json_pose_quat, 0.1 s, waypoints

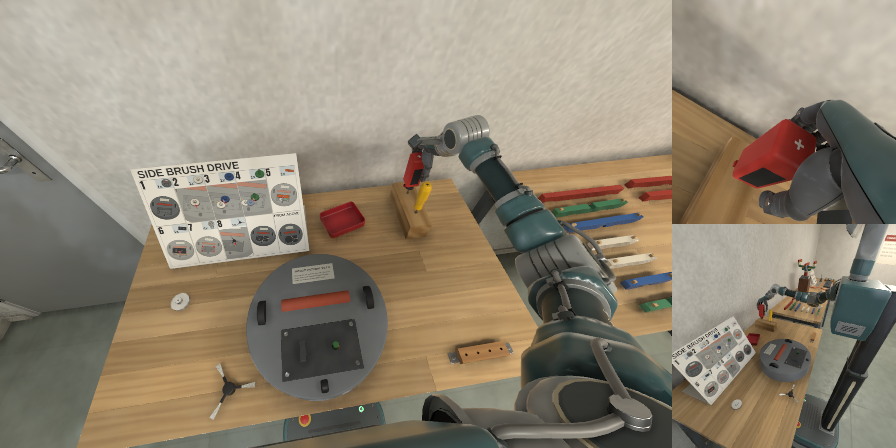R 682 -346 959, 3 2 -100, 100 -3 3, 59, tips 15 10 125, 21 84 126, 4 84 125, -13 83 122, -27 86 109. Base. Camera 127 -14 1492, 58 -8 -81, -14 -99 0
{"arm": {"position": [0.682, -0.346, 0.959], "rotation": [0.004, 0.718, 0.696, 0.016], "gripper": 0.059, "thumb": [0.015, 0.010, 0.125], "index": [0.021, 0.084, 0.126], "middle": [0.004, 0.084, 0.125], "ring": [-0.013, 0.083, 0.122], "little": [-0.027, 0.086, 0.109]}, "base": [0.000, 0.000, 0.000]}

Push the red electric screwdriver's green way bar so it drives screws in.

{"arm": {"position": [0.685, -0.398, 0.948], "index": [0.022, 0.084, 0.125]}}
